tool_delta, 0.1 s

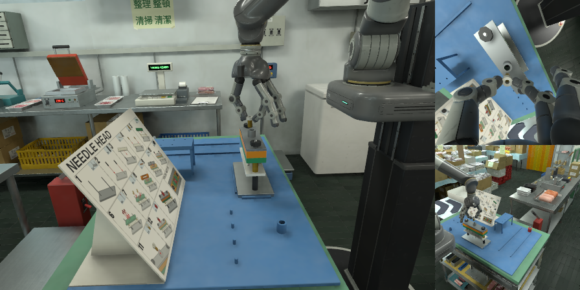R 94 217 834, 0 100 0, 83 0 -56, 17, tips 0 -22 176, 30 95 176, 0 19 178, -30 95 176. Base. Camera 458, -1 35 94, 100 3 0

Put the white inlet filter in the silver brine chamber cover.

R503500501500500500486t500505499i500500500m500491497r500500500 B500500500
